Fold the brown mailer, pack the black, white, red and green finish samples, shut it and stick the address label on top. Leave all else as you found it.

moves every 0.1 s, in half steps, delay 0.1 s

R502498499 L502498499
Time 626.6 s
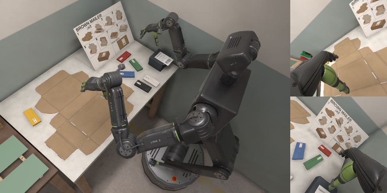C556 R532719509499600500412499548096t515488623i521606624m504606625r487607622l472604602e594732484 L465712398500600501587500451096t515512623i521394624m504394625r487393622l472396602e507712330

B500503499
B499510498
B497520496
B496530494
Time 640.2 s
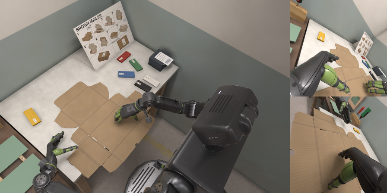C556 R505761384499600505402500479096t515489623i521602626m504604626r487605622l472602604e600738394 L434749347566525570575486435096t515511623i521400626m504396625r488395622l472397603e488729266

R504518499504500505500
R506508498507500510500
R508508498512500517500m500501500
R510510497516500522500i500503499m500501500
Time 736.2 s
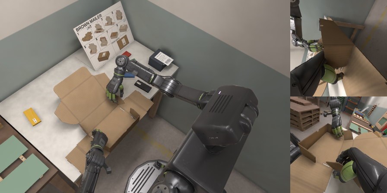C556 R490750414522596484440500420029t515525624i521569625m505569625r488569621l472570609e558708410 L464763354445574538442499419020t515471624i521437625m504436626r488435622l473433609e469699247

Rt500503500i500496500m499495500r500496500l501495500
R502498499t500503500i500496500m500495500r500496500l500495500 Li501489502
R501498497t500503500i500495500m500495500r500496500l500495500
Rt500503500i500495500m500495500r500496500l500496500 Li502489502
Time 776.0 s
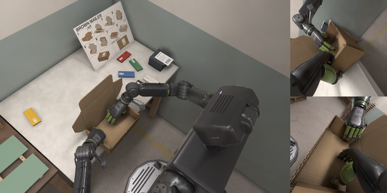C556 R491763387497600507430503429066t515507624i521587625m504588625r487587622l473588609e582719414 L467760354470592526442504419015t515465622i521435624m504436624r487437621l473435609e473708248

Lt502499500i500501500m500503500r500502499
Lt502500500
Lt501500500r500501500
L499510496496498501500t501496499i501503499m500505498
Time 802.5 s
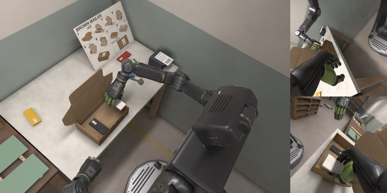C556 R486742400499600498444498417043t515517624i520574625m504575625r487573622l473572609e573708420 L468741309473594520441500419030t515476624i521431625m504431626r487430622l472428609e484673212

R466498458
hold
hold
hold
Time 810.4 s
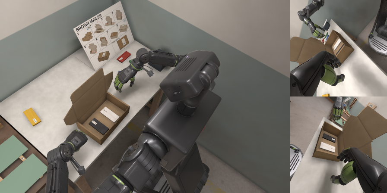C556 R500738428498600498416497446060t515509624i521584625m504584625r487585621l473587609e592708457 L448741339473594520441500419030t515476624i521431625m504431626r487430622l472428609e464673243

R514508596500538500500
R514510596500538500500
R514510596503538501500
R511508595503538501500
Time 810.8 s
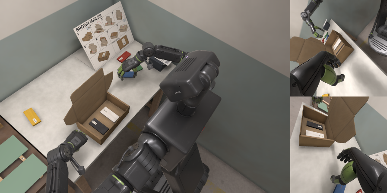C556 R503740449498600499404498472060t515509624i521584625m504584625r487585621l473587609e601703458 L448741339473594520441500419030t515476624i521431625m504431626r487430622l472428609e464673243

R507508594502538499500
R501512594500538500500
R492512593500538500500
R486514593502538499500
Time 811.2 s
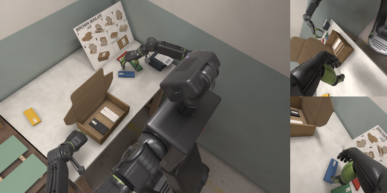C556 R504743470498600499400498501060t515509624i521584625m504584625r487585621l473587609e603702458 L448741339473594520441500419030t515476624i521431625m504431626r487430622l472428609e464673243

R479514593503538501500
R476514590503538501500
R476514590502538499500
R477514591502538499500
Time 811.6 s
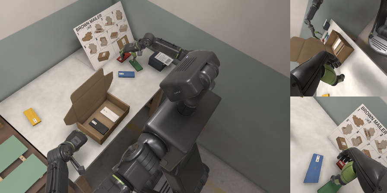C556 R500746489498600500404498527060t515509624i521584625m504584625r487585621l473587609e594705458 L448741340473594520441500419030t515476624i521431625m504431626r487430622l472428609e464673243

R474516590503538501500
R476514583503534501500
R485508551502520499500
R495500516502508499500
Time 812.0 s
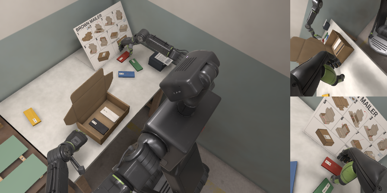C556 R494750511498600501417498555060t515509624i521584625m504584625r487585621l473587609e581706459 L448741340473594520441500419030t515476624i521431625m504431626r487430622l472428609e464673243

hold
hold
hold
hold
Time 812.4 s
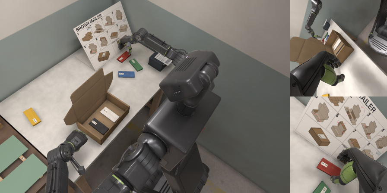C556 R493751514498600501419498558060t515509624i521584625m504584625r487585621l473587609e578706459 L448741339473594520441500419030t515476624i521431625m504431626r487430622l472428609e464673243

R499498498
hold
hold
hold
R501528496
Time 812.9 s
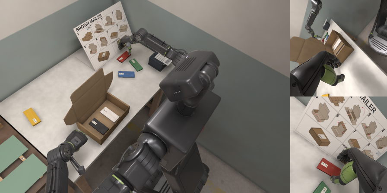C556 R493751513498600502419498558060t515509624i521584625m504584625r487585621l473587609e578706459 L448741340473594520441500419030t515476624i521431625m504431626r487430622l472428609e464673243

R501558491498498501500
R501556491
R501536497501500502500
R502530499
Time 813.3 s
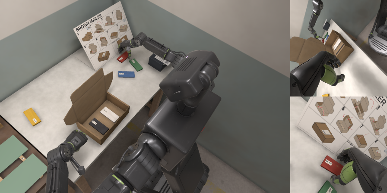C556 R493760512498600500418498557060t515509624i521584625m504584625r487585621l473587609e577709457 L448741339473594520441500419030t515476624i521431625m504431626r487430622l472428609e464673243

R502526499
R499514498
R502506499
hold
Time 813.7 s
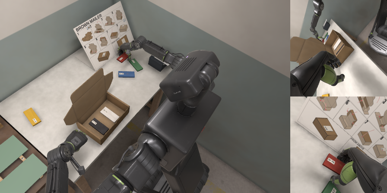C556 R493765512497600501418497558061t515508624i521584625m504584625r487585621l473587609e576711455 L448741339473594520441500419030t515476624i521431625m504431626r487430622l472428609e464673243

Rt501502500
Rt501507500i500494500m500494500r500494500l500495500
R504502499t500513500i500488500m500488500r500488500l500489500
R504498499m500489500r500489500l500490500
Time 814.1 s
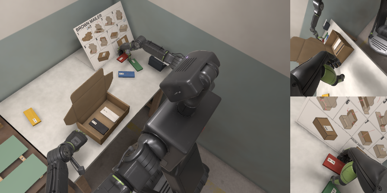C556 R493765512498600501418498558060t515508624i521583625m504583625r487584621l473585610e576711455 L448741339473594520441500419030t515476624i521431625m504431626r487430622l472428609e464673243

Rt500511500i500495500m500495500r500495500l500497500
Rt501505500i500497500r500495500l500495500
Rt501518497i499491498m500497499r500498500
Rt502531492i499484496m500493497r500496499
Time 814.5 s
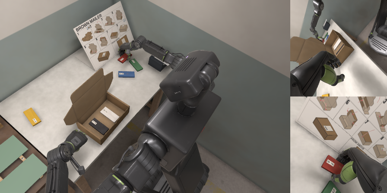C556 R493765512498600501418498558045t515514625i521574626m504575626r487574622l473576610e576711456 L448741339473594520441500419030t515476624i521431625m504431626r487430622l472428609e464673243

R502496499t502533491i499484496m500492497r501496499
R502472499t502532491i500481495m500489497l500497500
R502442499500498500500t501529493i500481496m501490498
R501412497500486500500t501527493i500483496l500497500
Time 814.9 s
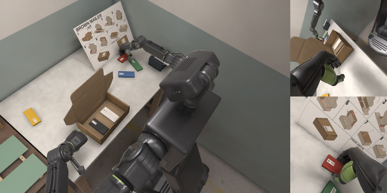C556 R493763512498600501418498558042t516517624i521574625m504574625r488574622l473572610e577710456 L448741340473594520441500419030t515476624i521431625m504431626r487430622l472428609e464673243

R502402487500474500500t500524495i499485497m500492498r500497499
R507420458500468500500t500521496i499487498
R514450426500466500500t500518497i500489498m500494499r500498500
R518478406500468500500t499516497i500490498
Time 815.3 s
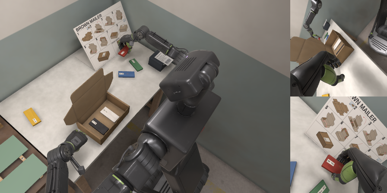C556 R493745508498600501410498544043t515516624i521574626m504574625r488573621l473569610e581704460 L448741339473594520441500419030t515476624i521431625m504431626r487430622l472428609e464673243

R520490397498470501500t499515497m501495499r500499500
R520498393498470501500t499515498r500498500e553498496
R520500393498470501500t500516497
R520500393498472501500t501519497i500490498m500494498
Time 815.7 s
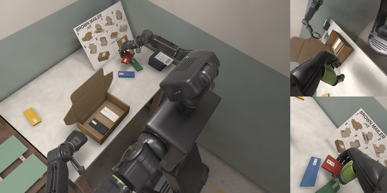C556 R497742490498600501403497524043t514515624i521573626m504574626r488574622l473569610e594704459 L448741339473594520441500419030t515476624i521431625m504431626r487430622l472428609e464673243

R518498393498472501500t501520496r500497499
R518500393497470499500t501521496i500489498
R520500393499470498500
R520498393500470500500
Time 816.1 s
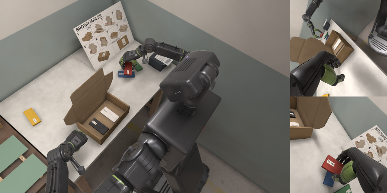C556 R502742463497600500400497499043t514515624i521573626m504574625r487573622l473569610e602704457 L448741339473594520441500419030t515476624i521431625m504431626r487430622l472428609e464673243

R519498395498470501500
R519498395497472499500
R517498394497472499500
R506500395500470500500
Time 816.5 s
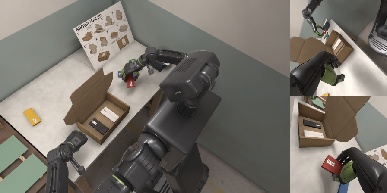C556 R506742440498600500403498477043t514515624i522573626m504574625r487573621l473569610e604705456 L448741339473594520441500419030t515476624i521431625m504431626r487430622l472428609e464673243

R490500396500468500500
R466498402498468501500
R448498410498470501500
R437498415500470500500
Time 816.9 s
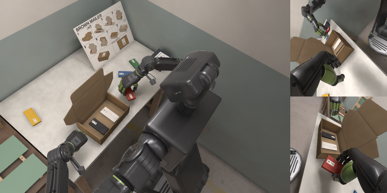C556 R503742418498600499411497455043t514515624i522573626m504574625r487573621l473569610e594712454 L448741339473594520441500419030t515476624i521431625m504431626r487430622l472428609e464673243

R432498419500472500500
R432496419498472501500
R434496418498472501500
R435498420500470500500
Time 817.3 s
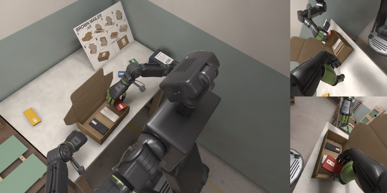C556 R488742399499600498423498436043t514515624i522573626m504574625r487573621l473569610e570719448 L448741339473594520441500419030t515476624i521431625m504431626r487430622l472428609e464673243

R435498420500470500500
R434496418499472503500
R438496425499474503500
R465496455499484503500
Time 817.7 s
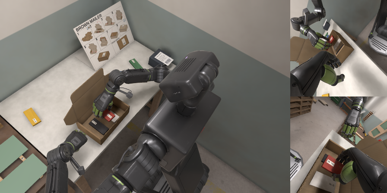C556 R475742383500600498437499422043t514515624i522573626m504574625r487573621l473569610e548719438 L448741339473594520441500419030t515476624i521431625m504431626r487430622l472428609e464673243

R491498486
hold
hold
R503498501500500500500
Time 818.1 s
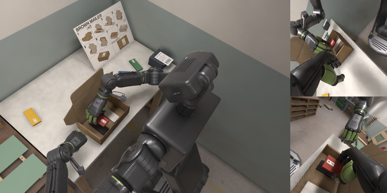C556 R468742375499600498445497416043t514515624i522573626m504574625r487573621l473569610e541718434 L448741339473594520441500419030t515476624i521431625m504431626r487430622l472428609e464673243

hold
R503514501
R503542503
R505564503
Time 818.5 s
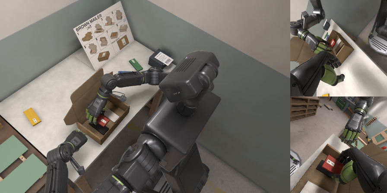C556 R468743375499600498445498416043t514515624i522573626m504574625r487573621l473569610e542718434 L448741339473594520441500419030t515476624i521431625m504431626r487430622l472428609e464673243

R504570501
R504556501
R503534501
R502520499
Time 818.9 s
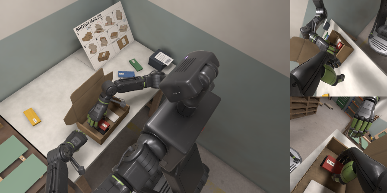C556 R468756375499600498445498416043t514515624i522573626m504574625r487573621l473569610e546723432 L448741339473594520441500419030t515476624i521431625m504431626r487430622l472428609e464673243

R502516499t502520497r500498500
R502510499
R503504501
hold
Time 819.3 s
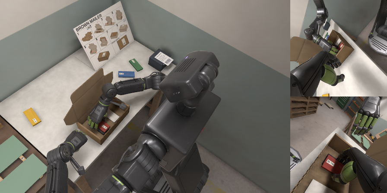C556 R468761375499600498445497416043t515515624i522573626m504573625r487573622l473569610e547724431 L448741339473594520441500419030t515476624i521431625m504431626r487430622l472428609e464673243

hold
Rt501515498i499492499m500496499
Rt500505500i500497500m500498500r500499500
Rt500499500i500501500m500501500r500501500l500501500
Rt500497500i500503500m500503500r500504500l500504500
Rt500496500i500505500m500505500r500506500l500506500
Rt500492500i500513500m500510500r500510500l500515500
Rt500496500i500514499m500508500
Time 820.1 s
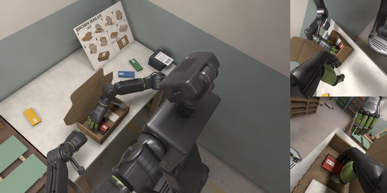C556 R468761375499600498445497416049t515512625i521575626m504577625r487577622l473573610e547724431 L448741339473594520441500419030t515476624i521431625m504431626r487430622l472428609e464673243

Rt500499500i500512499m500506500
R502498499i500501500m500502500l500504499
Ri500497500
R502490499t500501500i500496500
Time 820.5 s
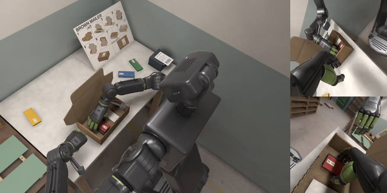C556 R468761375499600498445497416064t515508625i521589625m504585625r487585622l473585609e547724431 L448741339473594520441500419030t515476624i521431625m504431626r487430622l472428609e464673243

R503454501
R503416503
R514410517502504499500
R527426533502508499500
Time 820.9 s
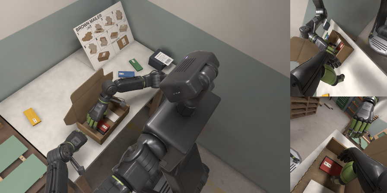C556 R468752376499600498445497416061t515509625i521585625m504585625r487585622l473587609e545722433 L448741339473594520441500419030t515476624i521431625m504431626r487430622l472428609e464673243

R545456555500508500500
R559484573497506499500
R564498582499506498500
R564500582500506500500
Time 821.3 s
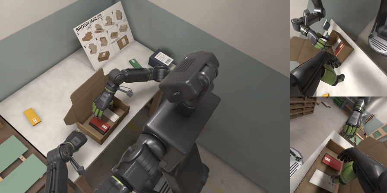C556 R477742387499600498441498420061t515509625i521585625m504585625r487585622l473587609e553719442 L448741339473594520441500419030t515476624i521431625m504431626r487430622l472428609e464673243

R564500582500506500500
R564498582500506500500
R563498581500508500500
R563498581501508497500
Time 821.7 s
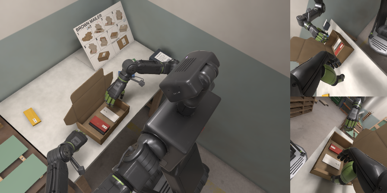C556 R491742405498600498437497423061t515509625i521585625m504585625r487585622l473587609e572716452 L448741339473594520441500419030t515476624i521431625m504431626r487430622l472428609e464673243

R560498584501506497500
R555498587500506500500
R544498593500508500500
R533498597500508500500
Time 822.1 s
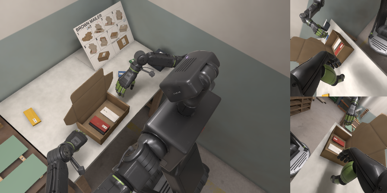C556 R504742424499600498433498426061t515509625i521585625m504585625r487585622l473587609e591708457 L448741339473594520441500419030t515476624i521431625m504431626r487430622l472428609e464673243

R525498599500506500500
R520500601500506500500
R515498600502506499500
R515498600502506499500
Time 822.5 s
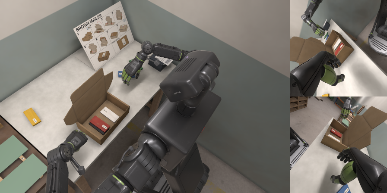C556 R509742445498600498429497430061t515509625i521585625m504585625r487585622l473587609e599702459 L448741339473594520441500419030t515476624i521431625m504431626r487430622l472428609e464673243

R515498600500508500500
R516498602500508500500
R517498600502506499500
R517498600502506499500
